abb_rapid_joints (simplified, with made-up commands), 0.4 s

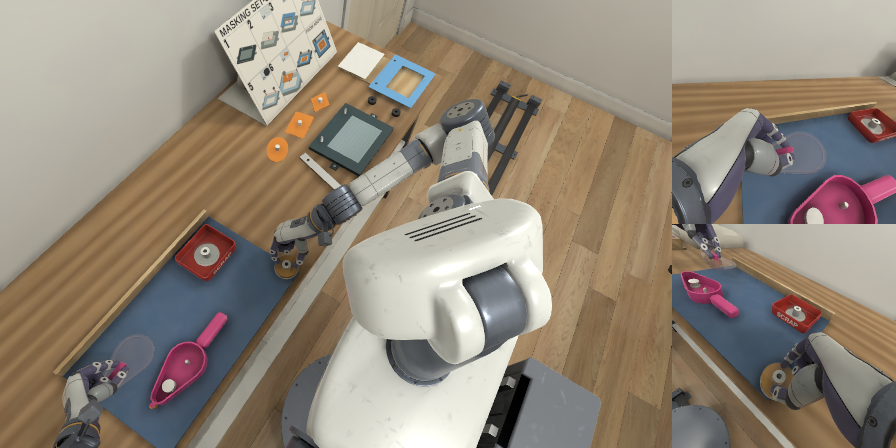R joints 35 73 -78 129 31 -28 64, 361 -167 839, -14 38 -91, 94 35 1, 17, tips 15 24 124, 15 70 125, 7 44 74, -10 40 66, -21 40 59. L joints -2 35 1 109 66 -58 21, 497 232 881, 1 -68 -73, -100 -1 0, 0, tips 16 -37 125, 15 -60 126, 7 -44 66, -10 -42 59, -22 -41 53. Torso joints 727. Base. Camera 120 156 1789, 18 -45 -88, -85 -52 9
T_ROB_R: MoveAbsJ [35.3,72.9,-78.2,129.3,30.8,-28.4,63.8], v10, fine, tool0;
T_ROB_R: g_MoveTo 17.2;
T_ROB_R: Set_thumb [15.0,24.4,124.2];
T_ROB_R: Set_index [14.8,69.7,125.3];
T_ROB_R: Set_middle [6.6,43.6,73.9];
T_ROB_R: Set_ring [-10.1,40.1,65.8];
T_ROB_R: Set_little [-21.3,39.5,59.0];
T_ROB_L: MoveAbsJ [-2.0,34.9,1.2,109.4,66.1,-58.3,20.7], v10, fine, tool0;
T_ROB_L: g_MoveTo 0.0;
T_ROB_L: Set_thumb [16.0,-37.2,124.8];
T_ROB_L: Set_index [15.5,-60.0,126.0];
T_ROB_L: Set_middle [6.8,-43.8,65.8];
T_ROB_L: Set_ring [-10.0,-42.3,58.9];
T_ROB_L: Set_little [-21.8,-40.8,53.3];
Set_torso [727.4];
Set_base [0.0,0.0,0.0];

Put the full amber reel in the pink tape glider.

T_ROB_R: MoveAbsJ [34.2,72.4,-77.6,128.7,30.4,-28.3,63.6], v20, fine, tool0;
T_ROB_R: g_MoveTo 16.9;
T_ROB_R: Set_thumb [15.5,24.3,124.3];
T_ROB_R: Set_index [15.3,69.9,125.3];
T_ROB_R: Set_middle [6.4,43.6,73.4];
T_ROB_R: Set_ring [-10.2,40.1,65.9];
T_ROB_R: Set_little [-21.8,39.6,58.9];
T_ROB_L: MoveAbsJ [-1.9,34.9,1.1,109.3,66.1,-58.2,20.6], v10, fine, tool0;
T_ROB_L: Set_thumb [17.1,-44.4,122.7];
T_ROB_L: Set_index [16.6,-52.7,123.6];
T_ROB_L: Set_middle [6.7,-43.9,66.0];
T_ROB_L: Set_little [-21.2,-40.7,52.5];
